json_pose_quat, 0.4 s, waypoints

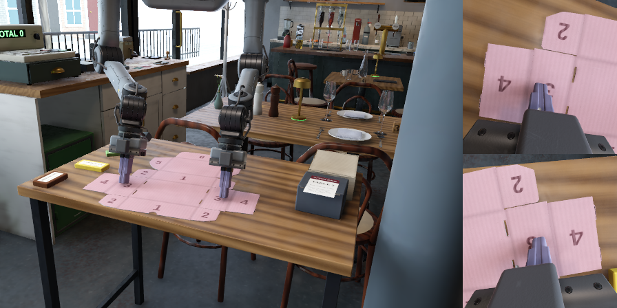R 449 -120 838, 33 -8 -94, -21 -98 1, 0. L 513 174 838, 34 -8 -94, -22 -98 0, 0. Camera 1478 180 1305, -94 1 -34, -1 100 5
{"right": {"position": [0.449, -0.120, 0.838], "rotation": [0.021, 0.979, -0.104, 0.172], "gripper": 0.000}, "left": {"position": [0.513, 0.174, 0.838], "rotation": [0.021, 0.979, -0.107, 0.175], "gripper": 0.000}}

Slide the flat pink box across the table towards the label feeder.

{"right": {"position": [0.418, -0.095, 0.841], "rotation": [0.020, 0.980, -0.103, 0.170]}, "left": {"position": [0.484, 0.204, 0.841], "rotation": [0.019, 0.979, -0.107, 0.174]}}
